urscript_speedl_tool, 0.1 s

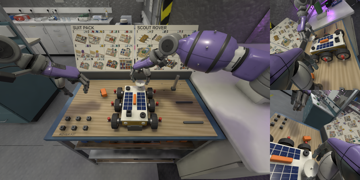R 27 324 395, 0 100 0, -91 0 42, 52, tips 14 12 124, 24 79 125, 7 79 125, -10 43 55. L -240 295 287, 0 100 0, -87 0 -50, 39, tips 15 -19 124, 24 -74 126, 6 -74 125, -10 -40 66. Base. Head 0 45. Camera 1324, 0 70 71, 100 0 0

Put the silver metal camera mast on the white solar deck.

speedl(in_tool([0.009, -0.059, -0.086, 0.00, 0.00, 0.00]), a=5) # right
rq_move(77) # right
set_thumb([0.000, 0.000, 0.000]) # right
set_index([0.000, 0.000, 0.000]) # right
set_middle([0.000, 0.000, 0.000]) # right
set_ring([0.000, -0.003, 0.023]) # right
speedl(in_tool([0.000, 0.000, 0.000, 0.00, 0.00, 0.00]), a=5) # left
rq_move(149) # left
set_thumb([0.000, 0.000, 0.000]) # left
set_index([0.000, 0.000, 0.000]) # left
set_middle([0.000, 0.000, 0.000]) # left
set_ring([0.000, 0.000, 0.000]) # left
set_base([0.000, 0.000, 0.00])
set_head([0.00, 0.00])
